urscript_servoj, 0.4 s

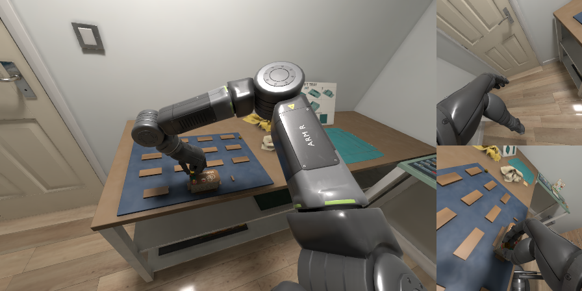R joints 128 28 -124 101 106 -104 170, 462 -226 74, 0 0 -100, -32 -95 0, 10, tips 14 34 124, 24 59 125, 6 59 125, -10 43 56, -22 41 51. L joints 134 85 -78 105 92 -98 20, 405 450 288, 0 0 -100, -100 0 0, 96, tips 15 12 123, 21 -106 124, 4 -106 125, -13 -107 122, -28 -104 102. Torso joints 176. Base. Head -38 30. Camera 153 -53 470, 59 -53 -61, -60 -79 11
servoj([2.2371, 0.4871, -2.1611, 1.7610, 1.8481, -1.8154, 2.9661]) # right
rq_move(228) # right
set_thumb([0.014, 0.034, 0.124]) # right
set_index([0.024, 0.059, 0.125]) # right
set_middle([0.006, 0.059, 0.125]) # right
set_ring([-0.010, 0.043, 0.056]) # right
set_little([-0.022, 0.041, 0.051]) # right
servoj([2.3342, 1.4869, -1.3649, 1.8368, 1.6063, -1.7179, 0.3532]) # left
rq_move(0) # left
set_thumb([0.015, 0.012, 0.123]) # left
set_index([0.021, -0.106, 0.124]) # left
set_middle([0.004, -0.106, 0.125]) # left
set_ring([-0.013, -0.107, 0.122]) # left
set_little([-0.028, -0.104, 0.102]) # left
set_torso([0.176])
set_base([0.000, 0.000, 0.0000])
set_head([-0.6576, 0.5274])

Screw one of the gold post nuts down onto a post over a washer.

servoj([2.2355, 0.4862, -2.1598, 1.7589, 1.8470, -1.8169, 2.9631]) # right
rq_move(224) # right
set_thumb([0.015, 0.033, 0.124]) # right
set_index([0.024, 0.060, 0.125]) # right
set_middle([0.006, 0.060, 0.125]) # right
set_ring([-0.010, 0.044, 0.055]) # right
set_little([-0.021, 0.041, 0.051]) # right
servoj([2.3337, 1.4873, -1.3656, 1.8361, 1.6065, -1.7170, 0.3521]) # left
set_base([0.000, 0.000, 0.0001])
